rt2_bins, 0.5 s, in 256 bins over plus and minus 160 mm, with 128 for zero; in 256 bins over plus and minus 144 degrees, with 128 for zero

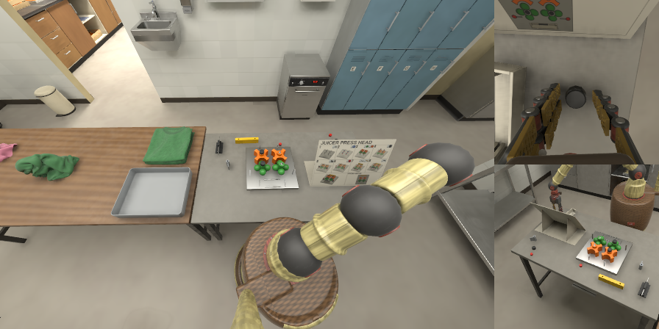R 105 -671 825, 0 1 -100, -28 -96 -1, 47. Base. Camera 38 155 1740, 51 -20 -84, -37 -93 0

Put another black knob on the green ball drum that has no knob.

0 127 128 127 128 128 128 215 128 128 128
